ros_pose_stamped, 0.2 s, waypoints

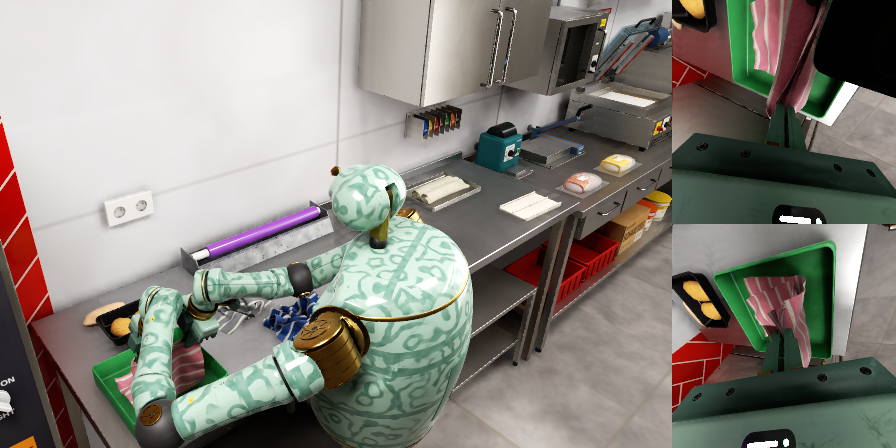R 468 95 176, 41 0 -91, -84 39 -37, 4. L 521 199 177, 41 0 -91, -84 40 -37, 2. Base. Camera -266 948 1105, 33 -81 -48, -92 -39 3
right_pose: {position: {x: 0.4679, y: 0.0953, z: 0.1763}, orientation: {x: -0.539, y: 0.817, z: -0.112, w: 0.174}}
right_gripper: {position: 0.0036}
left_pose: {position: {x: 0.5212, y: 0.1990, z: 0.1771}, orientation: {x: -0.537, y: 0.818, z: -0.116, w: 0.172}}
left_gripper: {position: 0.0022}
base: {forward: 0.0000, left: 0.0000, turn_left: 0.000}

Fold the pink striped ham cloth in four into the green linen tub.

right_pose: {position: {x: 0.4607, y: 0.0993, z: 0.1699}, orientation: {x: -0.540, y: 0.818, z: -0.104, w: 0.168}}
right_gripper: {position: 0.0055}
left_pose: {position: {x: 0.5142, y: 0.2033, z: 0.1703}, orientation: {x: -0.539, y: 0.818, z: -0.107, w: 0.168}}
left_gripper: {position: 0.0000}
